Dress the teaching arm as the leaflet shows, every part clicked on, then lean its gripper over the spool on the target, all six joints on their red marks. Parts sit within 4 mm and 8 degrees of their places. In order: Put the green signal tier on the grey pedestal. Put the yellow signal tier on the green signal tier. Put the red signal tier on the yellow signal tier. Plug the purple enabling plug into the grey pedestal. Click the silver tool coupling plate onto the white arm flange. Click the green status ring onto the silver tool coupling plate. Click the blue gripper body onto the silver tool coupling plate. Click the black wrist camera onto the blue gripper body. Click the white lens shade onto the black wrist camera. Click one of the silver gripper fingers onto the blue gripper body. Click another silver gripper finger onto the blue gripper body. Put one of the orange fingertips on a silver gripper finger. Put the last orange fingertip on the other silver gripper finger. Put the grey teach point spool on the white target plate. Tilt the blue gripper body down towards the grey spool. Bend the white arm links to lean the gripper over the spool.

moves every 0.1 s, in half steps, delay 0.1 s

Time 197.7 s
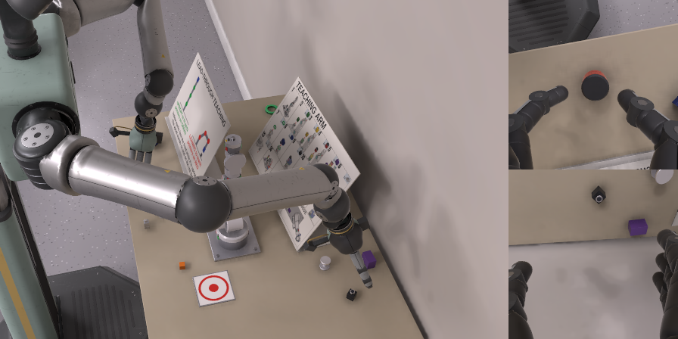C545 R569809485536593511473499596121t500430645i523567648m500568647r477568647e482715442 L421846598479598500499500600049t500534645i523397629m500467646r477402633e429736659

Rt500509500i500492499m500490500r500490500 L495530503
Rt500508500i500491500m500490500r500490500 L498524501498500499500t500498500m500501500
Rt500506500i500490500m500489500r500489500 L498516499t500499500
Rt500506499i500489500m500489500r500489500 L498508499t500491499i500503503m500513498r500497497
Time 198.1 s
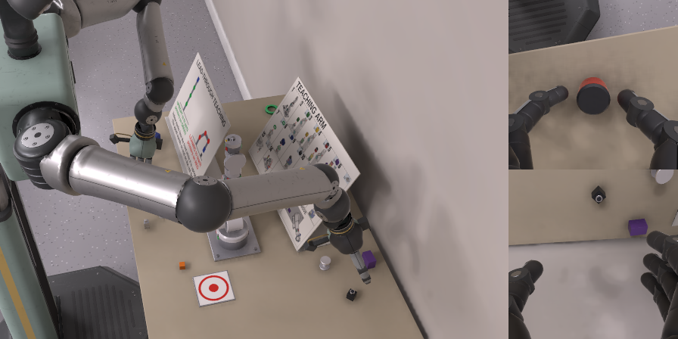C545 R569809485536593511472500596098t500440646i523557647m500556647r477555647e482715442 L421852598479598500498500600048t500533645i523397629m500468646r477402633e428741659

Rt500506499i500489500m500488500r500488500 Lt500499500i500500501m500501500r500495496
Rt500507500i500489500m500488500r500488500 Lt500498500m500502500
Rt500508500i500489500m500488500r500489500 Lt500489497i500502502m500515496r500497498
Rt500509500i500490500m500495500r500495500 Lt500499500i500500499m500500501r500497497
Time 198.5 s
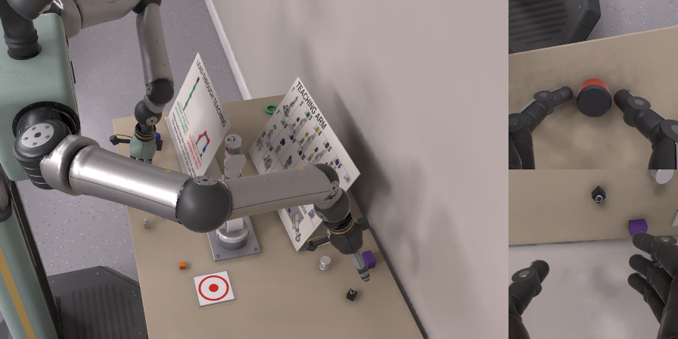C545 R569809485536593511472500596077t500447645i523544647m500542647r477542647e482715442 L421853598479598500498500600040t500530645i523398630m500472646r477400631e428741659

Rt500510500i500495500m500496500r500496500 Lt500497500m500501501
Rt500510500i500496500m500498500 Lt500494499i500499499m500509498r500499499
Rt500510500i500498500 Lt500479493i500501500m500532486r500505504
Rt500508499i500494499m500494499r500494499 Lt500467484i500503502m500547470r500506505
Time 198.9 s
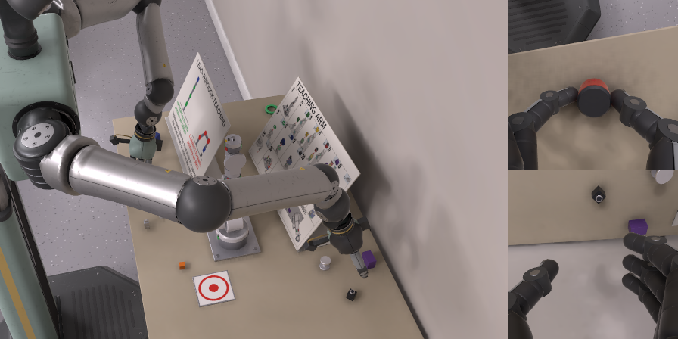C545 R569809485536593511472500596062t500457645i523537647m500537647r477537647e482715442 L421853598479598500498500600027t500525644i523401633m500480645r477398630e428741659

Rt500500499i500499500m500499500r500499500 Lt500465482i500505504m500546469r500506505
Rt500501500 Lt500465481i500504503m500547468r500506505
Rt500501500i500502500 Lt500465482i500503502r500507505
Lt500466482r500507505
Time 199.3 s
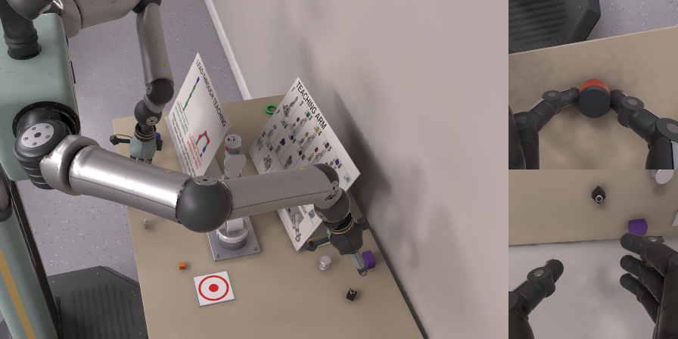C545 R569809485536593511472499596056t500461645i523534647m500535647r477535646e482715442 L421853598479598500498500600024t500523643i523409639m500481645r477405636e428741659

Li500501500r500507504
Lr500507504
hold
R498498499 L498500499r500506503
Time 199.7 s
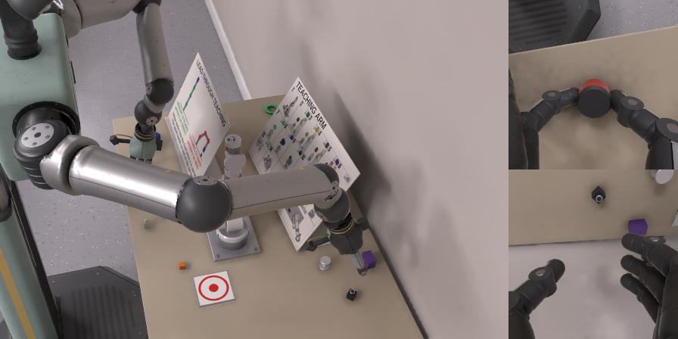C545 R569809485536593511472500596055t500462645i523535646m500535647r477535647e482715442 L421853598479598500498500600024t500523643i523415643m500481645r477414641e428741659

hold
R496498499 Lr500505502
Lr500504502
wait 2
L499476498500498500500
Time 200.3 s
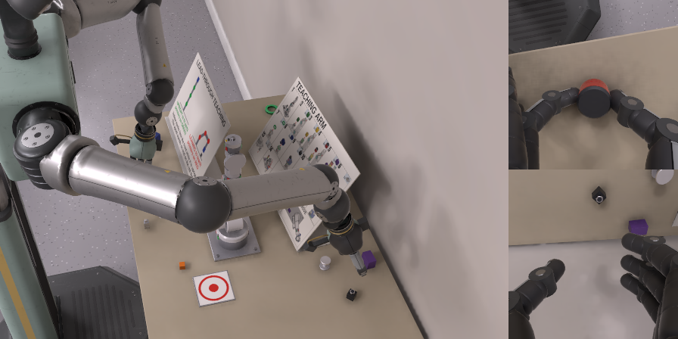C545 R569809485536593511472500596055t500462645i523535646m500535647r477535647e482715441 L421853598479598500498500600024t500523643i523416643m500481645r477421645e428741658

L507452492500496500500
L533438472500488500500e524460488
L561432455500480500500e542454469
L582436447500474500500
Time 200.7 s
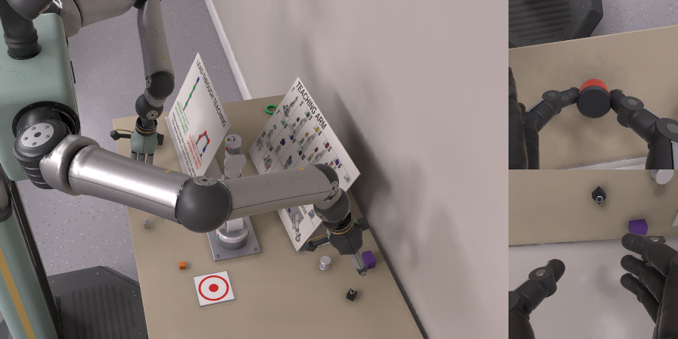C545 R568809485536593511472500596055t500462645i523535646m500535647r477535647e482715441 L424845595479598498493500600024t500523643i523416643m500481645r477422645e430736658

L590446449500470500500
L596450455500468500500
R498496501 L599450460498466499500
L600450464498466499500
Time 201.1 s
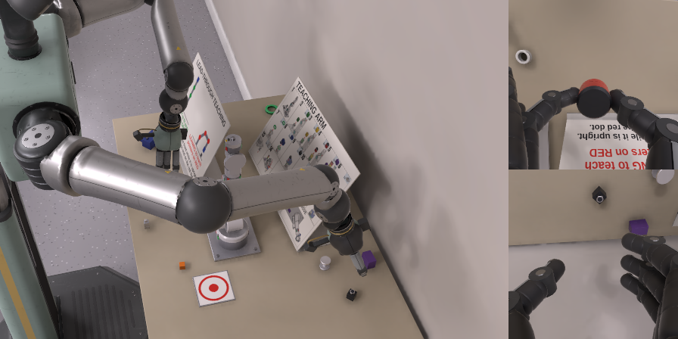C545 R569809485536593511472499596055t500462645i523535646m500535647r477535647e482715441 L444832584480598495472500596024t500523643i523416643m500481645r477422645e438729650

L603450469500466500500e532470461
L602454473500468500500e532462455
L603454474498468499500e530456453
L607456477498470499500e530466446
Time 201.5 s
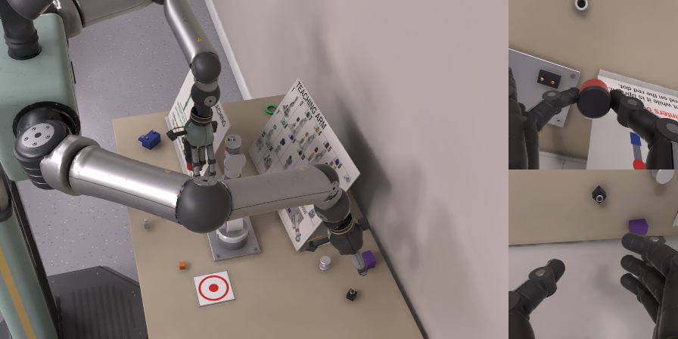C545 R569809485536593511472500596055t500462645i523535646m500535647r477535647e482715441 L467822577482598490448500586024t500523643i523416643m500481645r477422645e445722642

L603464482501474498500
L587482486501478498500
L567498490499484498500
L537516496
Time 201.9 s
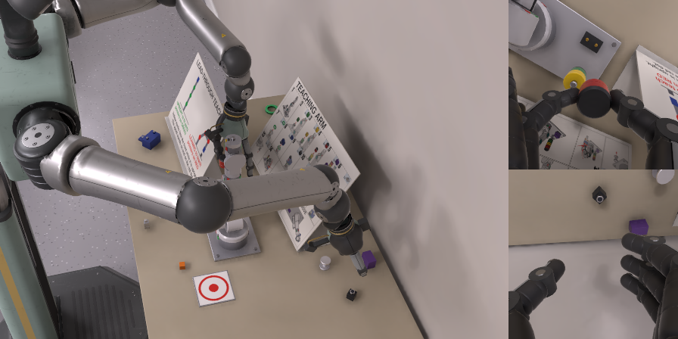C545 R569809485536593511472499596055t500462645i523535646m500535647r477535647e482715441 L490815573485598486432500573024t500523643i523416643m500481645r477422645e451717630

L513522500500498500500
L499516502
L498504501501500498500
hold
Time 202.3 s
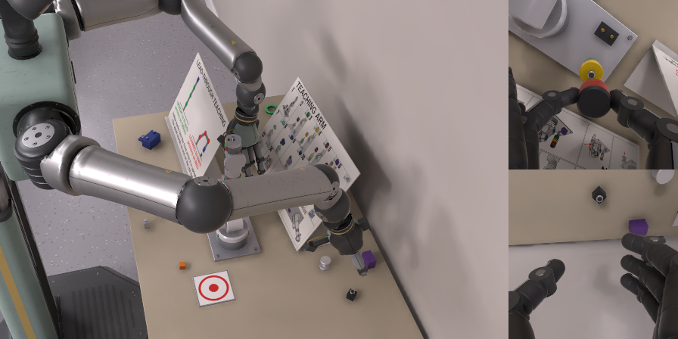C545 R569809485536593511472499596055t500462645i523535646m500535647r477535647e482715441 L495819572485598486430500571024t500523643i523416643m500481645r477422645e453720626

hold
hold
L491504489
L485510481
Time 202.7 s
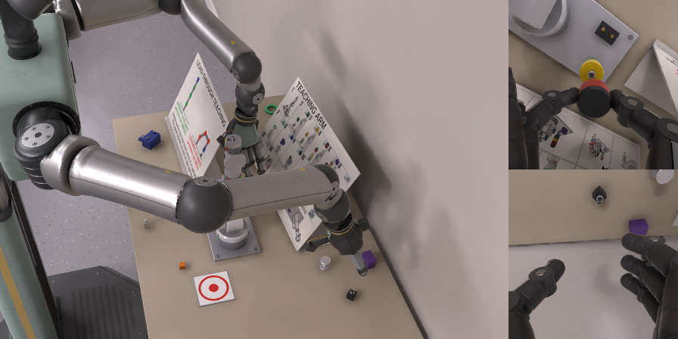C545 R569809485536593511473499596055t500462645i523535646m500535647r477535647e482715441 L495819572486598486430500571024t500523643i523416643m500481645r477422645e453720626

L488522484
L493530496
L498528501
L498522501
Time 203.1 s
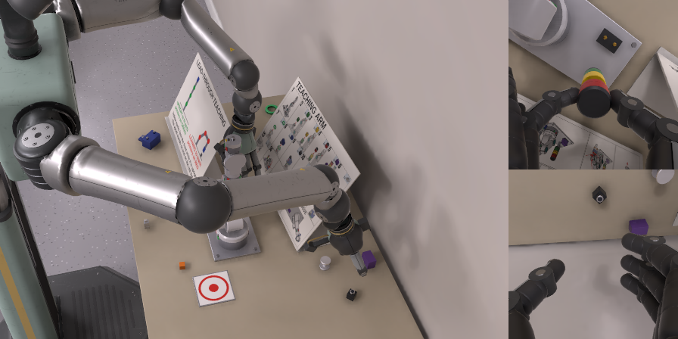C545 R569809485536593511473499596055t500462645i523535646m500535647r477535647e482715441 L494824569486598486430500571024t500523643i523416643m500481645r477422645e453723625

L498516501
L498510501
hold
hold
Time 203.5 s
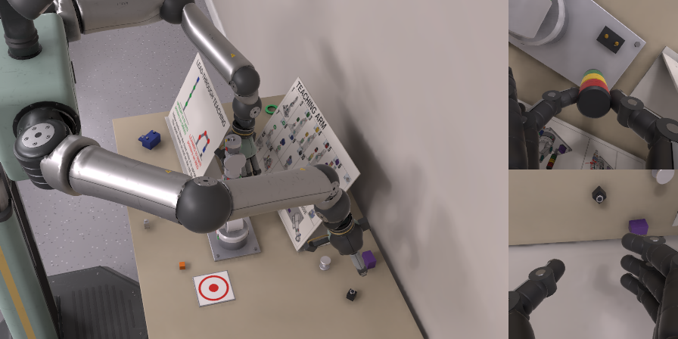C545 R569809485536593511472499596055t500462645i523535646m500535647r477535647e482715441 L494828569486598486430500571024t500522643i523416643m500481645r477422645e454726624

hold
L498508501
L498514501
L498520501
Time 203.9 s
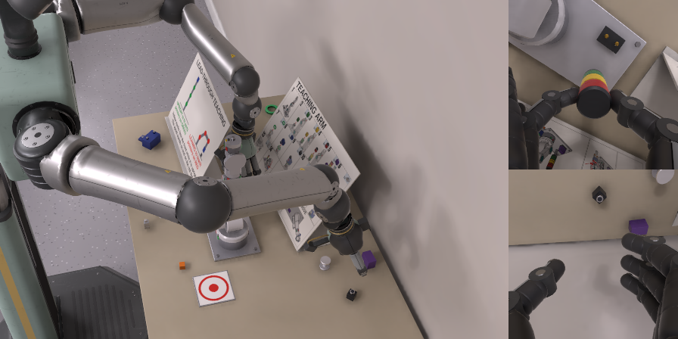C545 R569809485536593511472499596055t500462645i523535646m500535647r477535647e482715441 L494828569486598486430500571024t500522643i523416643m500481645r477422645e454726624

L498526501
L498524501
L498524501
hold
hold
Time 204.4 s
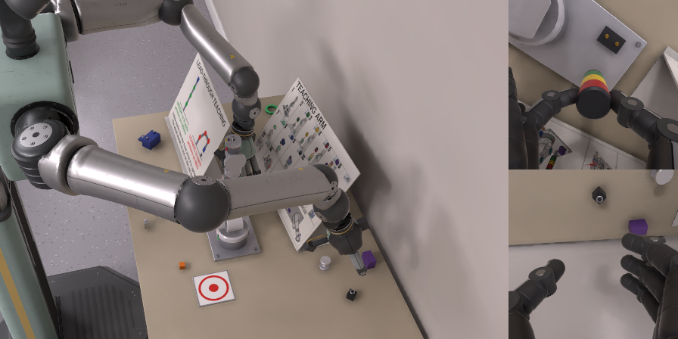C545 R568809485536593511472499596055t500462645i523535646m500535647r477535647e482715442 L494828569486598486430501571024t500522643i523416643m500481644r477422645e454727624

L498514501e502504494
L498506501e504496495
L498498501
L498490501
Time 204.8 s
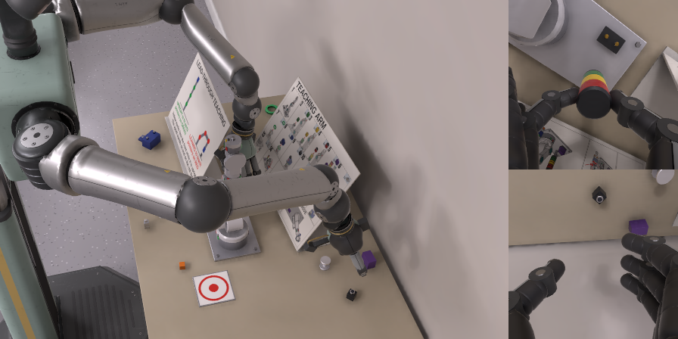C545 R569809485536593511472499596055t500462645i523535646m500535647r477535647e482715442 L494828569486598486430500571024t500522643i523416643m500481645r477422645e454726624

L498490501
hold
hold
hold
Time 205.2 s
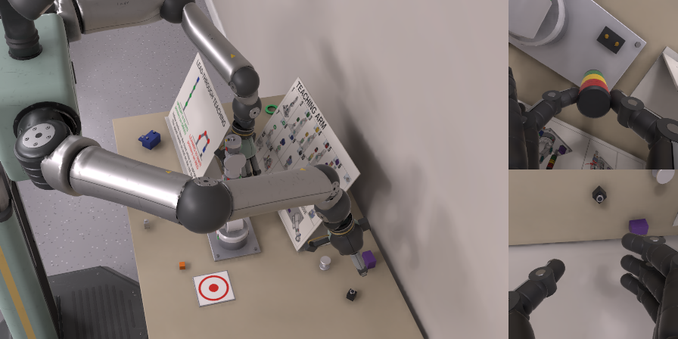C545 R569809485536593511472499596055t500462645i523535646m500535647r477535647e482715441 L494828569486598486430500571024t500523643i523416643m500481645r477422645e454725624

L498494501t500474488i500496498m500539478
L498498501t500491497i500499499m500515495
Lt500501500i500501500m500500501
Li500501501
Lm500500499
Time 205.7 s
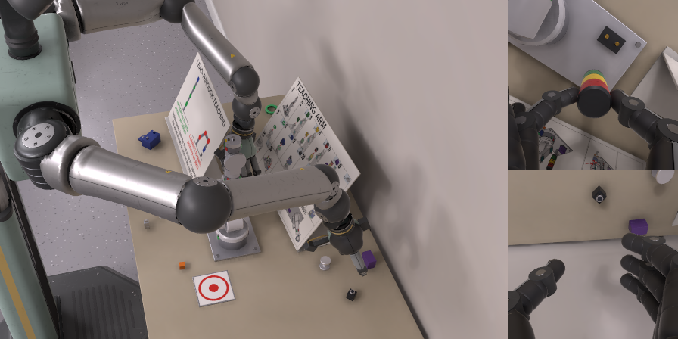C545 R569809485536593511472499596055t500462645i523535646m500535647r477535647e482715441 L494828569486598485430501571027t500524643i523416643m500480646r477422645e454725624

L498496501t500500499m500500499
L498474501t500503500i500498499m500496499r500496498
L497446503t500504500i500497498m500495500
L497412516503502497500m500496500r500496498
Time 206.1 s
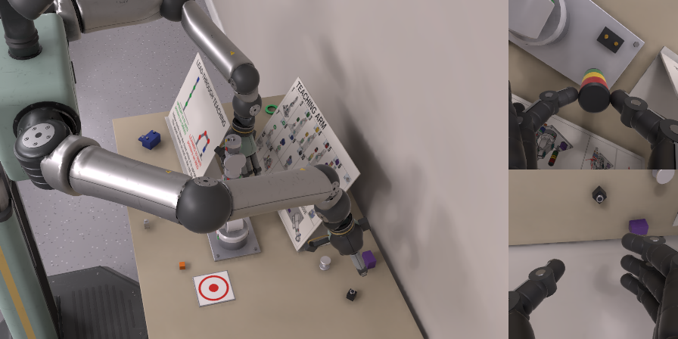C545 R569809485536593511472499596055t500462645i523535646m500535647r477535647e482715441 L494824569486598486430500571032t500526643i523414642m500477645r477420644e453724625

L498386529506506493500t500502501i500494496m500497501r500490495e485414516
L501378540509506492500i500494496m500498501r500486492e477396514
L502378551509506490500t500503501i500489492m500496501r500487491e469394512
L503384561511508491500t500507501i500493495m500493500r500492494e460390509
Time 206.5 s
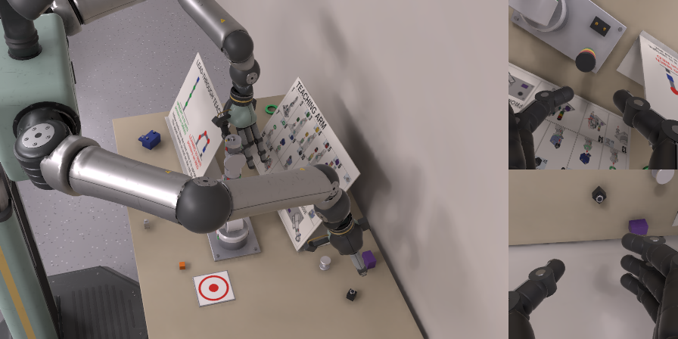C545 R569809485536593511472499596055t500462645i523535646m500535647r477535647e482715441 L495800576491599491432501573039t500529644i523410639m500473646r477408638e450707629

L505388570511510491500t500510501i500494495m500490500r500496496e455402510
L504400580509510490500i500494495e453426518
L506412593510510488500r500495496
L509434607512508487500
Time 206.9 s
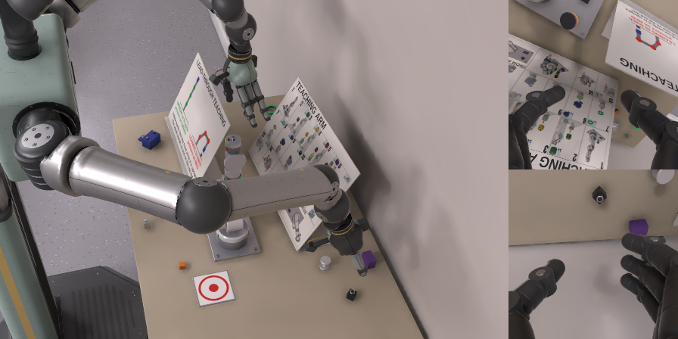C545 R569809485536593511472499596055t500462645i523535646m500535647r477535647e482715441 L496777592499600498438501578056t500537645i523403634m500464646r477406636e439686634

L510456617512508487500i500496496
L511484626510508488500i500496496r500496497e461492543
L511510626510508488500r500496496e466506544
L513528629510508488500r500496496e471524550
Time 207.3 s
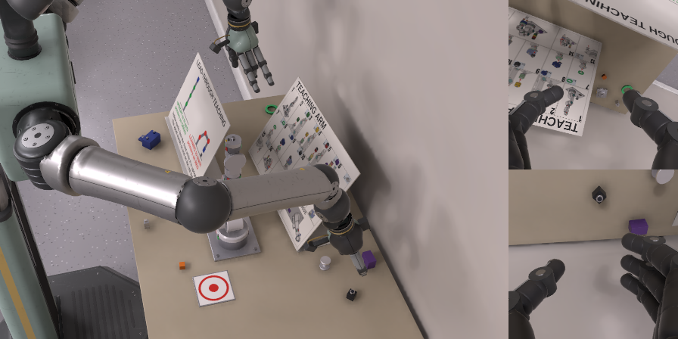C545 R569809485536593511472499596055t500462645i523535646m500535647r477535647e482715441 L499770618508599505443501582058t500539645i523402633m500463646r477401632e428680643

L511540620509508490500e477536550
L508540602507506492500e482534539
L506530581505504491500
L502518557
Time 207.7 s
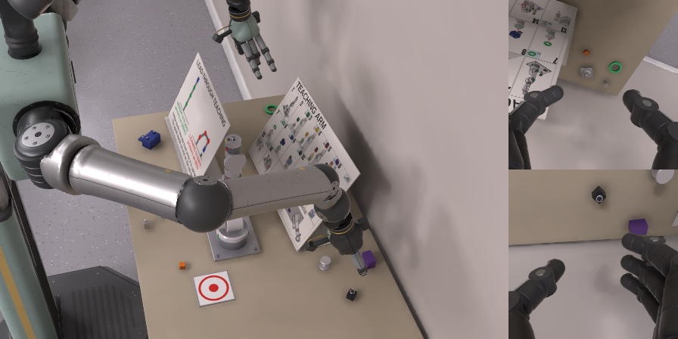C545 R569809485536593511472500596055t500462645i523535646m500535647r477535647e482715441 L502778642516598510447500585058t500539645i523402633m500463646r477398629e422686654

L502508536503502497500
L501502517e505514506
hold
hold
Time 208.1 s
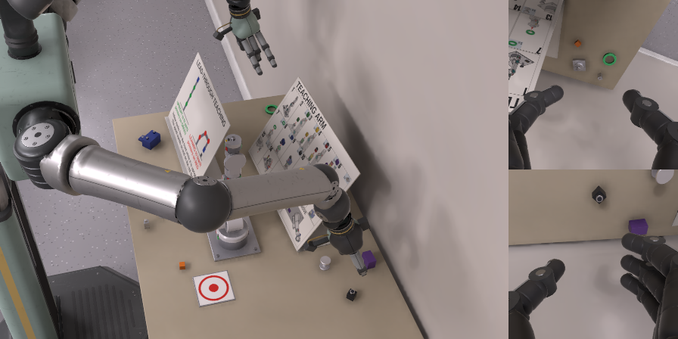C545 R569809485536593511473500596055t500462645i523535646m500535647r477535647e482715441 L503780649518598511449500586058t500539645i523402633m500463646r477397629e420689657

hold
hold
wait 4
L496498499 B503500500
B513499500
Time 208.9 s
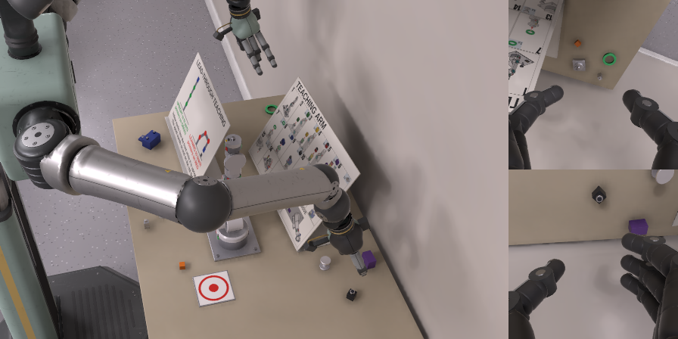C545 R569809485536593511472500596055t500462645i523535646m500535647r477535647e482715441 L503780649518598511448500586058t500539645i523402633m500463646r477397629e420689657

B525499501
B533499501
B535499501
B529499501
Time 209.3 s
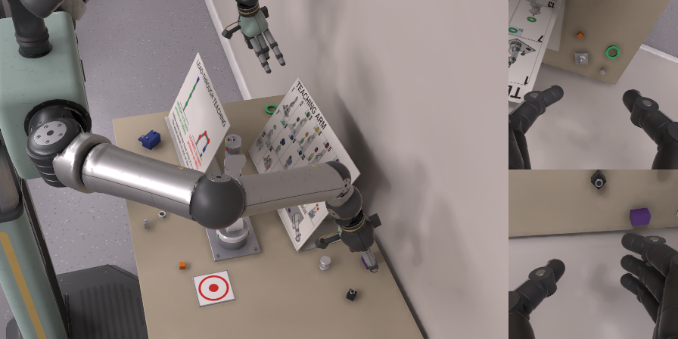C545 R577809488536593511472499596055t500462645i523535646m500535647r477535647e491715444 L511779651518598511448500586058t500539645i523402633m500463646r477397629e429689659

B517499501
hold
hold
hold
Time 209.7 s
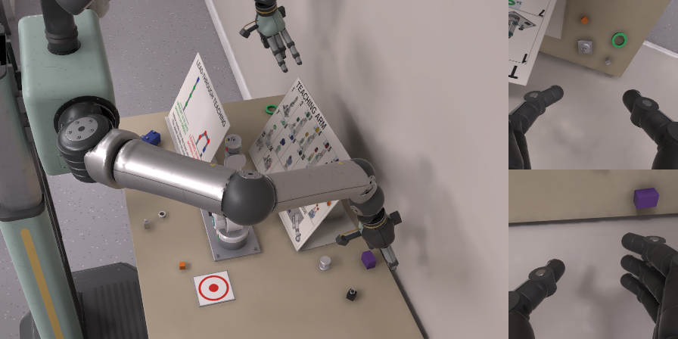C545 R587809490536593511472500596055t500462645i523535646m500535647r477535647e499714445 L520780654518598511448500585058t500539645i523402633m500463646r477397629e436689662

hold
hold
hold
hold
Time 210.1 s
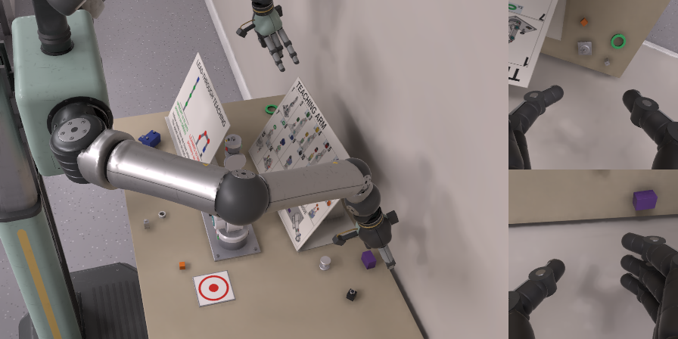C545 R586809490536593511472500596055t500462645i523535646m500535647r477535647e499715446 L519780653518598511448500586058t500539645i523402633m500463646r477397629e436689662

hold
hold
hold
R501520523
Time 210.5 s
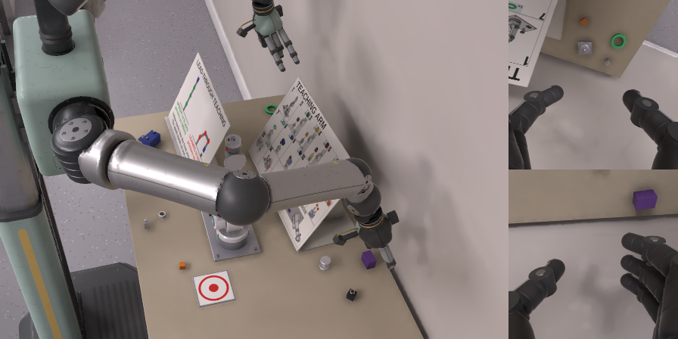C545 R585809490536593511472500596055t500462645i523535646m500535647r477535647e499715446 L519779653518598511448500585058t500539645i523402633m500463646r477397629e436689662

R503540547
R502556570
R505564583
R504566591498498499500
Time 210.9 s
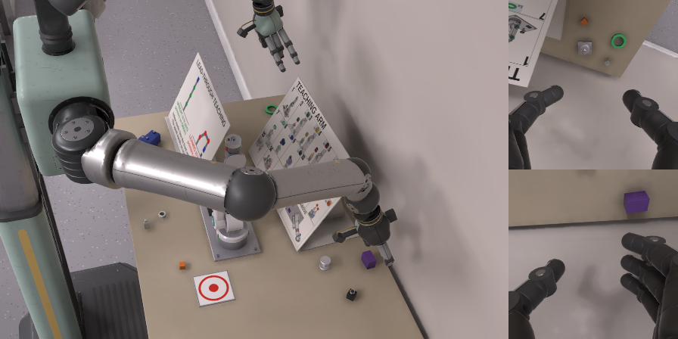C545 R587817499536593511472499596055t500462645i523535646m500535647r477535647e502719453 L519780653518598511448500586058t500539645i523402633m500463646r477397629e436689662

R504566591
R502562570
R500556542
R499542518
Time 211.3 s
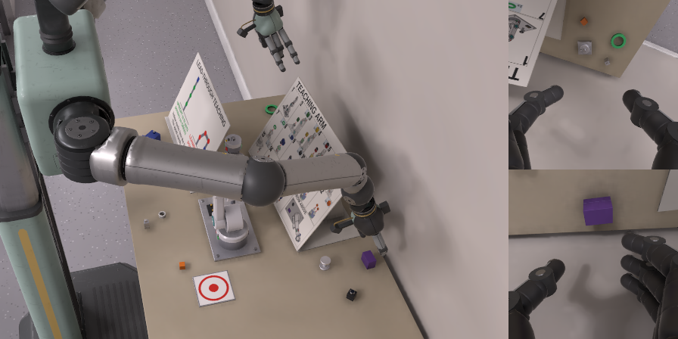C545 R588832517535593510471500596055t500462645i523535646m500535647r477535647e507730471 L519780654518598511448500585058t500539645i523402633m500463646r477397629e436689662

R498530506e500520527
R499514498
hold
hold
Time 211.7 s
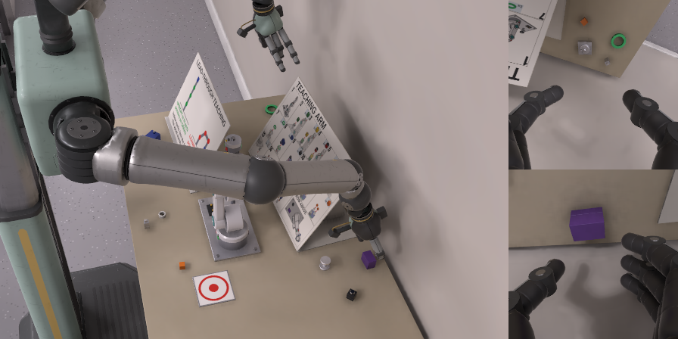C545 R588839520536593511471500596055t500462645i523535646m500535647r477535647e507734476 L519780653518598511448500585058t500539645i523402633m500463646r477397629e436689662

hold
R493514496500498500500
R490532493500494500500
R488540490500494500500
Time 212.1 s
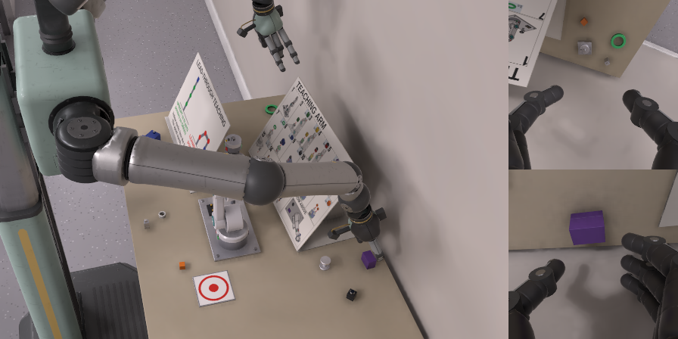C545 R588842520536593511470500595055t500462645i523535646m500535647r477535647e507735475 L519780653518598511448500585058t500539645i523402633m500463646r477397629e436689662

R488536490501496498500
R492530493
R495524496502498501500t500502500i500498500m500498500r500498500
R498512501t500501500i500500501m500499500r500499500
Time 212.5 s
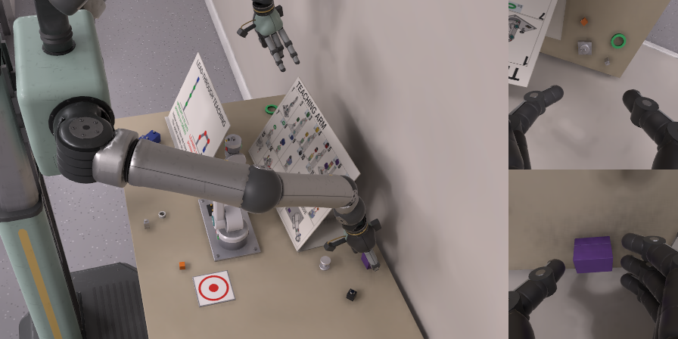C545 R586849518536593512467500595055t500462645i523535646m500535647r477535647e507740475 L519780653518598511448500586058t500539645i523402633m500463646r477397629e436689662

R498506501500500500500t500509499i500496500m500495500r500496500
R498502499t500501500i500499500m500499500r500499500
Rt500502500i500498500m500498500r500499500
Rt500511498i500493499m500493499r500493499
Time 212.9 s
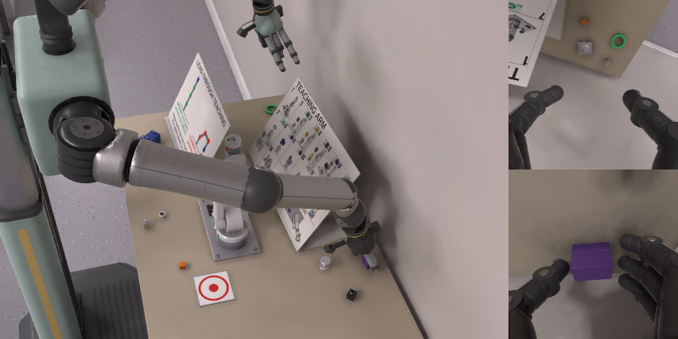C545 R586851518535593513467500594048t500466644i523533647m500532647r477533647e506742476 L519780653518598511448500585058t500539645i523402633m500463646r477397629e436689662

Rt500501500i500498500m500498500r500499500
Rt500503501i500496500m500496500r500496500
Rt500503501i500495500m500495500r500496500
Ri500495500m500495500
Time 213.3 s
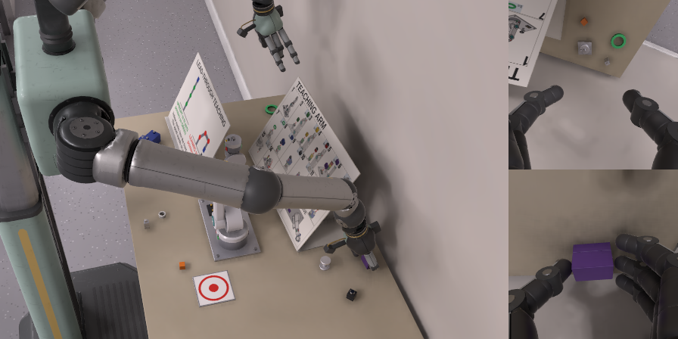C545 R586851518535593513467500594041t500470645i523529647m500528647r477529646e506742476 L519780653518598511448500585058t500539645i523402633m500463646r477397629e436689662

Rt500505500i500495500m500495500r500495500
Rt500499500i500495500m500500501r500496500
Rt500499500i500495500m500500499r500496500
Ri500495500m500500499r500496500
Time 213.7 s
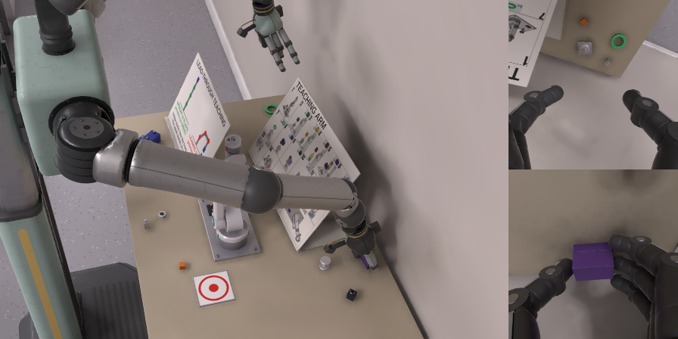C545 R586851518535593513467500594036t500472645i523523647m500526647r477524646e506742476 L519780653518598511448500585058t500539645i523402633m500463646r477397629e436689662

Ri500495500r500496500
Ri500495500r500496500
Ri500495500r500496500
Ri500495500r500496500
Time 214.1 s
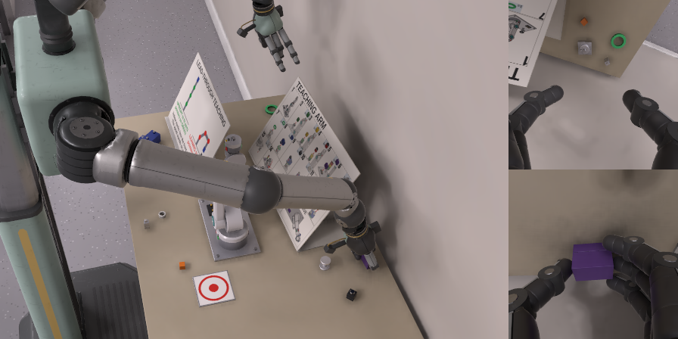C545 R586851518535593513467500594037t500471645i523517647m500526646r477519646e506742476 L519780653518598511448500585058t500539645i523402633m500463646r477397629e436689662

Ri500495500r500496500
Ri500495500r500496500
Ri500495500r500496500
Ri500495500r500495500
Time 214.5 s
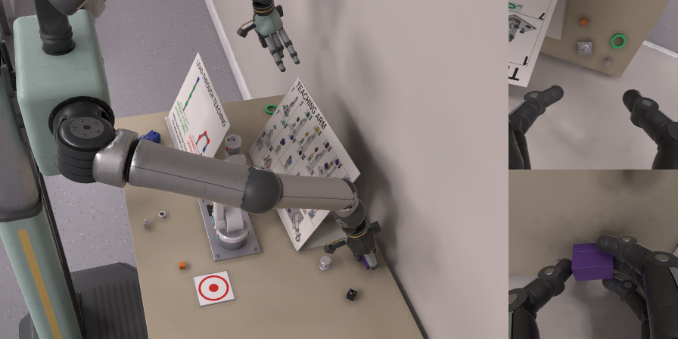C545 R586851518535593513467500594037t500471645i523512647m500526646r477515646e506742476 L519780653518598511448500585058t500539645i523402633m500463646r477397629e436689662

Ri500495500r500495500
Ri500495500r500495500
Ri500496500r500495500
Rr500495500
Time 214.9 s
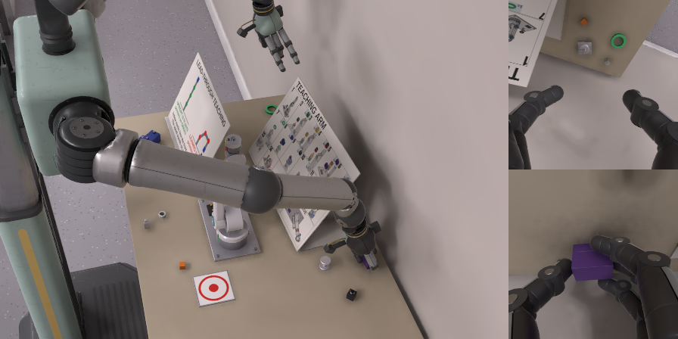C545 R586851518535593513467500594037t500471645i523506647m500526646r477510647e506742476 L519780653518598511448500585058t500539645i523402633m500463646r477397629e436689662

Rr500495500
Rt500510497i500495498m500496499r500496498
Rt500520494i500491496m500490498r500492496
Rt500518494i500492496m500491498r500494496
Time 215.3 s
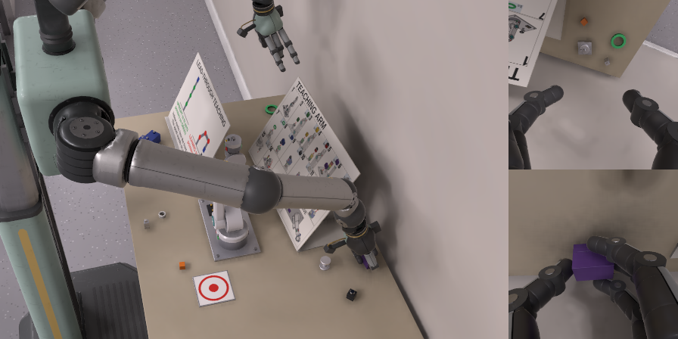C545 R586851518535593513467500594034t500474644i523502646m500526646r477505646e506742476 L519780653518598511448500585058t500539645i523402633m500463646r477397629e436689662

Ri500494497m500487497r500495497
Ri500496499m500483496r500496499
Rt500512496i500497499m500481495
hold
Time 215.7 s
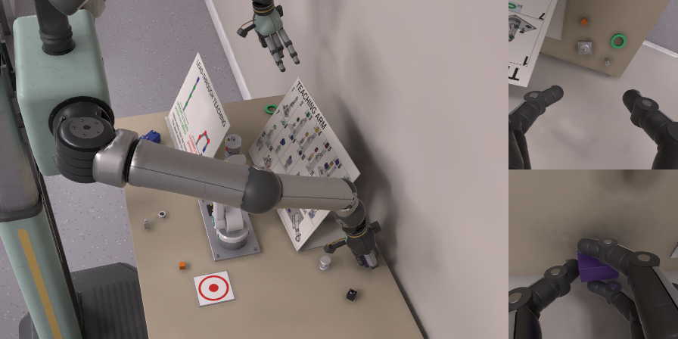C545 R586851518535593513467500594032t500479643i523495643m500529647r477499643e506742476 L519780653518598511448500585058t500539645i523402633m500463646r477397629e436689662

Rt500514496i500498499m500480495r500498499
R496484499t500515495i500498499m500479494r500498499
R495462496i500497499m500478494r500497499
R490428491t500517493m500476493r500497498
R476398482t500518493i500497499r500497499e499428446
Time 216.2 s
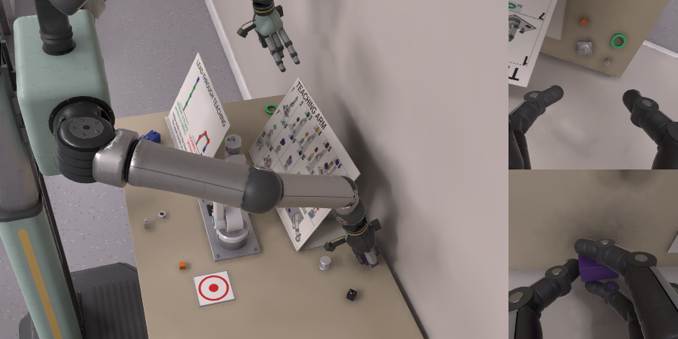C545 R586848518536593513467500594032t500480643i523492642m500530647r477496642e507739474 L519780653518598511448500585058t500539645i523402633m500463646r477397629e436689662

R462380480500502500500t500520491i500497498m500474492r500496498e492416435
R448378485t500523489i500496497m500472491r500495498e485422437
R438382492499502502500t500526487i500495497m500469490r500495497e481428444
R432388503t500528486i500495497m500467489r500495497
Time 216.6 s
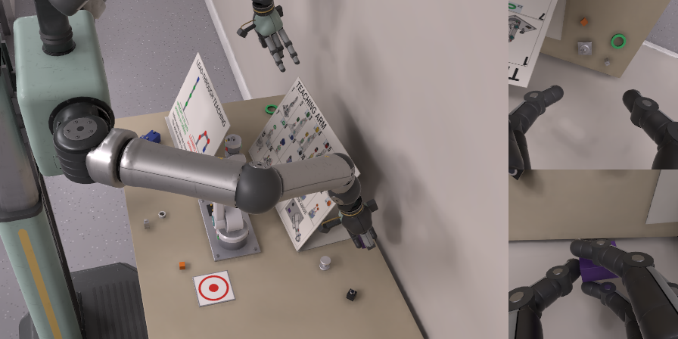C545 R579824515536592513468500595031t500481643i523489640m500530647r477493640e505722459 L519780653518598511448500585058t500539645i523402633m500463646r477397629e436690662

R427392514499502502500i500496498m500465488r500496498
R418400522t500525487i500497499m500463487
R414402531498504501500
R411410538e492450506
